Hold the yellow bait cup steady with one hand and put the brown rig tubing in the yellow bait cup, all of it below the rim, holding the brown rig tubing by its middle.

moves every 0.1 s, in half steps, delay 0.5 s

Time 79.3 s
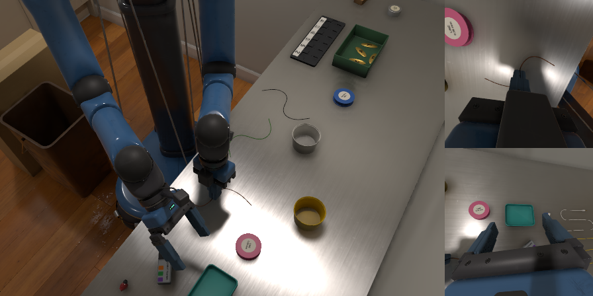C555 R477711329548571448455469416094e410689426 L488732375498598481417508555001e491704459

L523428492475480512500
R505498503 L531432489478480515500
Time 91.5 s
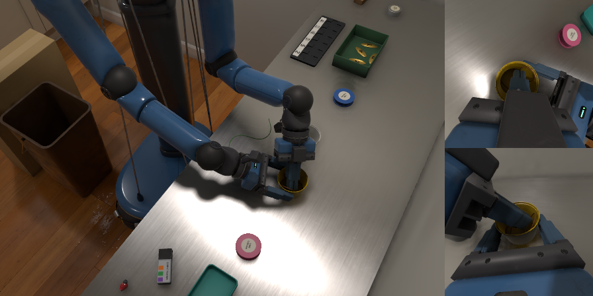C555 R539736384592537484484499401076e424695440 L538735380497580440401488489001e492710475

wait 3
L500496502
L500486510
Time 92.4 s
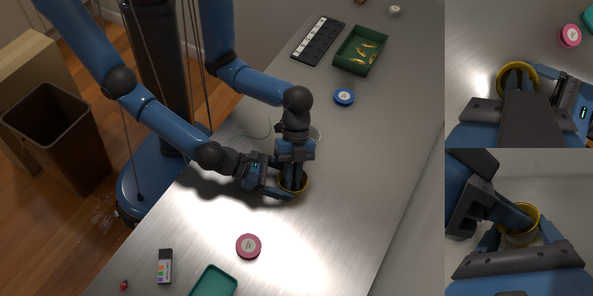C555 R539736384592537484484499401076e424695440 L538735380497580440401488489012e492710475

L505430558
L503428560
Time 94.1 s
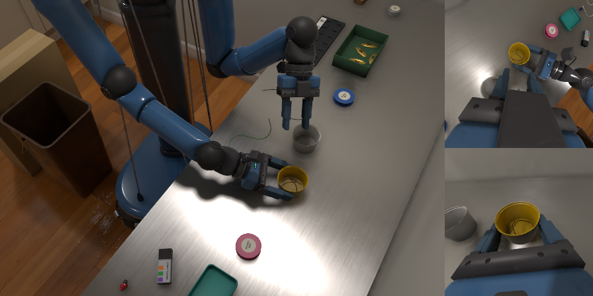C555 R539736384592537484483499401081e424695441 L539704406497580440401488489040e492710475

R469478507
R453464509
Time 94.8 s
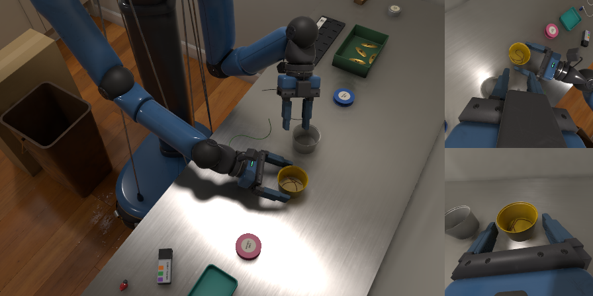C555 R536733385592537484484499401094e420698443 L539704406497580440401488489040e492710475

R478470503
hold
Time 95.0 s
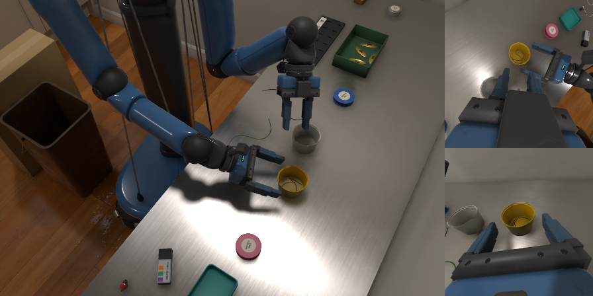C555 R529728386592537484483499401094e414701446 L539704406497580440401488489040e492710475

hold
hold
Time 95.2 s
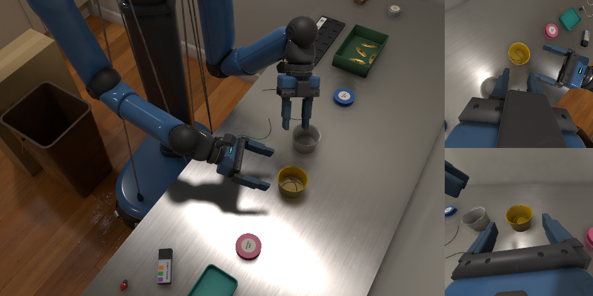C555 R522720387592537484483499401094e408704449 L539704406497580440401488489040e492710475

hold
hold
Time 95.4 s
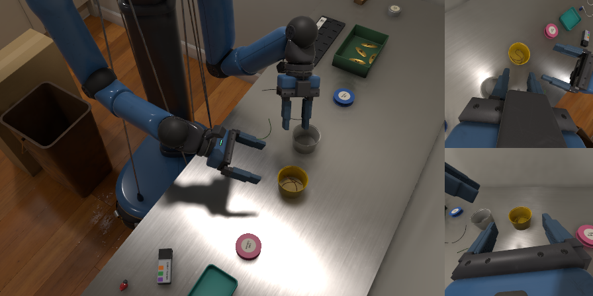C555 R517714388592537484483499401094e405705451 L539704406497580440401488489040e492710475

hold
hold
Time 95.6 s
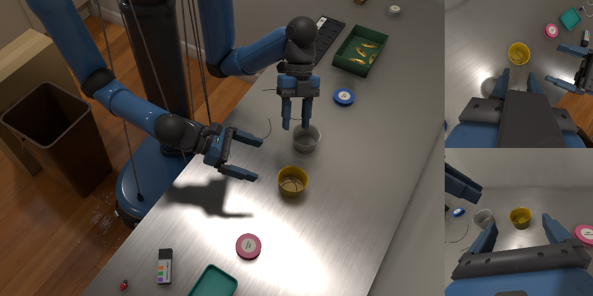C555 R516713388592537484483499401094e405705451 L539704406497580440401488489040e492710475

hold
hold
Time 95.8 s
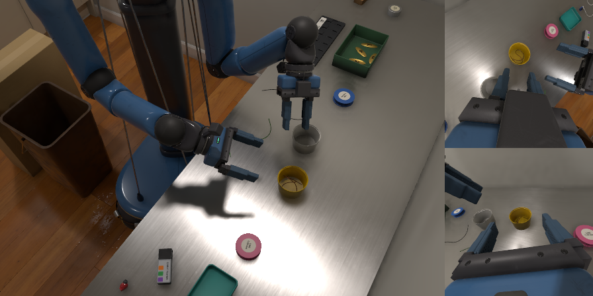C555 R516713388592537484483500401094e405705451 L539704406497580440401488489040e492710475

hold
hold
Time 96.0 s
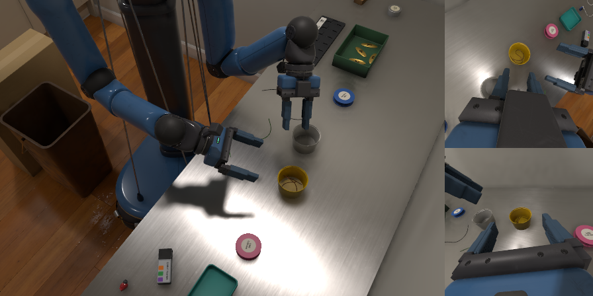C555 R516713388592537484483500401094e405705451 L539704406497580440401488489040e492710475

hold
hold
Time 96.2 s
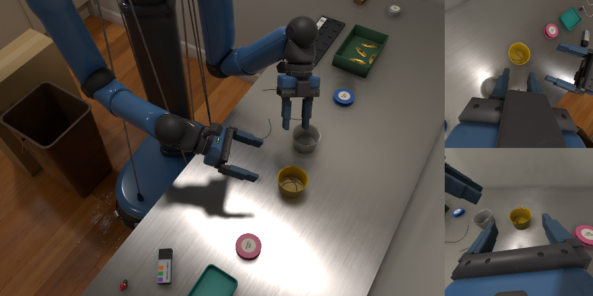C555 R516713388592537484483500401094e405705451 L539704406497580440401488489040e492710475

hold
hold
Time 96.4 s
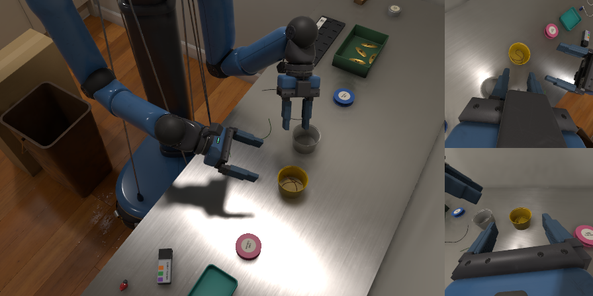C555 R516713388592537484484500401094e405705451 L539704406497580440401488489040e492710475

done
